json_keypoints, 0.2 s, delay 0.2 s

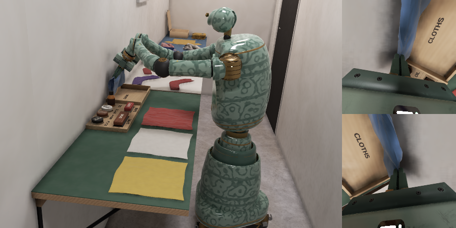R 709 -137 158, 54 1 -84, 84 1 54, 2. L 708 24 154, 53 1 -85, -85 1 -53, 2. Base. Camera 219 1847 674, 8 -93 -36, -99 -11 6
{"right": {"points": [644.0, -138.1, 259.2, 699.5, -137.2, 152.3, 718.4, -137.1, 164.4]}, "left": {"points": [644.3, 23.8, 256.1, 698.6, 24.5, 148.5, 717.3, 24.4, 160.2]}, "base": [0.0, 0.0, 0.000]}

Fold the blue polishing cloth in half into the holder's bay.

{"right": {"points": [641.1, -138.6, 253.4, 695.6, -137.8, 145.8, 716.5, -137.6, 159.2]}, "left": {"points": [641.4, 23.2, 250.2, 696.2, 24.0, 143.0, 713.9, 23.8, 154.1]}}
